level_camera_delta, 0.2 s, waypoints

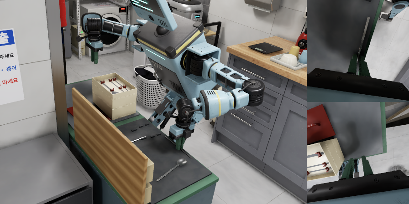R -282 697 1657, 0 100 0, -59 0 81, 24. L 188 883 1151, 0 100 0, 80 0 59, 8. Base. Camera 903, 4 49 87, 100 -8 0

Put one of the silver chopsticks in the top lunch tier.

R500500500 L500501500500499500492 B500500500
